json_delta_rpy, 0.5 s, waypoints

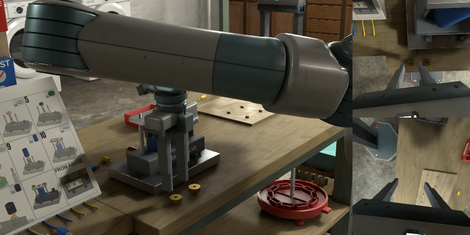R 504 -286 240, 0 0 -100, 100 -1 0, 90. L 442 243 56, 0 0 -100, 11 -99 0, 46. Base. Camera -237 949 538, 65 -69 -32, -74 -68 -4

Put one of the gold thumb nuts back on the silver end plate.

{"right": {"position": {"x": 0.2, "y": 0.2, "z": -0.1}}, "left": {"position": {"x": -0.9, "y": 0.8, "z": -41.4}}, "base": {"forward": 0.1, "left": 0.1, "turn_left": 0.0}}
